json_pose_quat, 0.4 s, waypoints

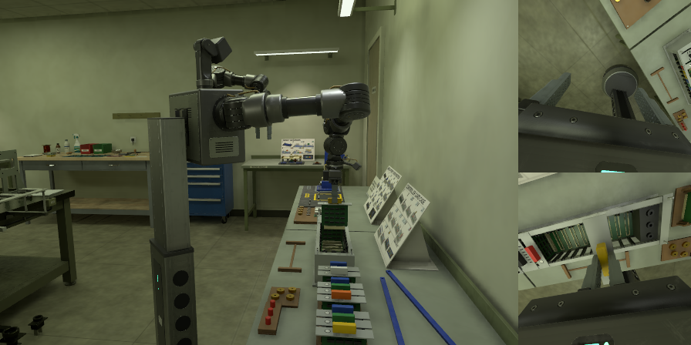R 441 -318 269, 0 0 -100, -62 -78 0, 13. L 521 361 478, 0 0 -100, 0 -100 0, 110. Base. Camera -549 -1491 605, 48 86 -15, 87 -49 -2
{"right": {"position": [0.441, -0.318, 0.269], "rotation": [0.001, 0.944, -0.331, -0.002], "gripper": 0.013}, "left": {"position": [0.521, 0.361, 0.478], "rotation": [0.000, -1.000, 0.000, 0.000], "gripper": 0.110}, "base": [0.000, 0.000, 0.000]}

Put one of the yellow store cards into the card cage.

{"right": {"position": [0.537, -0.193, 0.268], "rotation": [0.000, 0.944, -0.331, 0.000], "gripper": 0.000}, "left": {"position": [0.520, 0.361, 0.478]}}
